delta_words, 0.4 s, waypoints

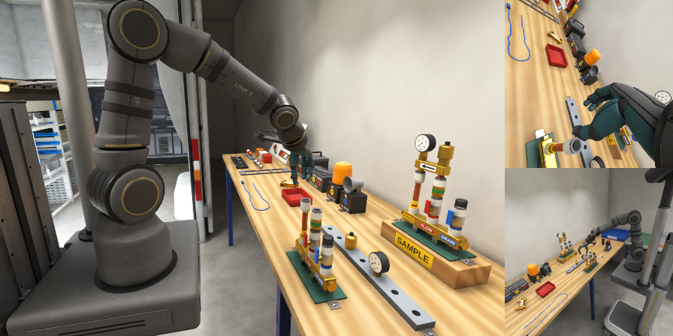R 133 219 680, 2 100 1, 68 -2 73, 39, tips 13 14 104, 20 65 105, 6 65 105. Base. Camera 447, 0 27 96, 100 1 0

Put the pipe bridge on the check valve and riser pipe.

R away 1 tipaway 0 open 1t500500500i500500500m500500500 B501599500
